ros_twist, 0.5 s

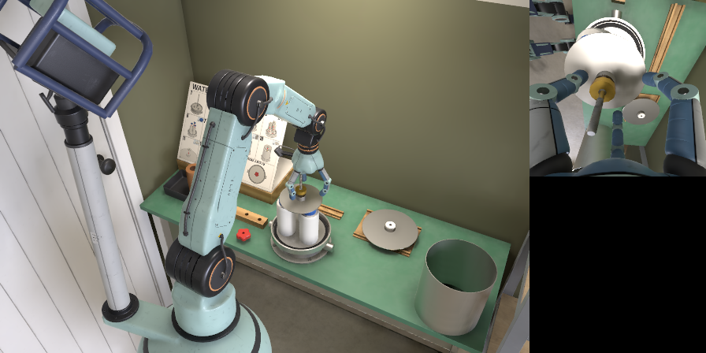R 433 -118 222, -1 1 -100, 84 -55 -1, 84, tips 0 -55 146, 41 24 147, -42 24 147. Base. Camera -605 -400 1203, 70 28 -65, 33 -94 -5

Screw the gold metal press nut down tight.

twist: {linear: {x: 0.085, y: -0.007, z: 0.014}, angular: {x: -0.01, y: -0.01, z: 0.00}}
gripper: {position: 0.108}
thumb: {thumb_x: 0.000, thumb_y: 0.016, thumb_z: 0.004}
index: {index_x: 0.000, index_y: 0.000, index_z: 0.000}
middle: {middle_x: 0.000, middle_y: 0.000, middle_z: 0.000}
cmd_vel: {linear: {x: 0.000, y: 0.000}, angular: {z: 0.000}}
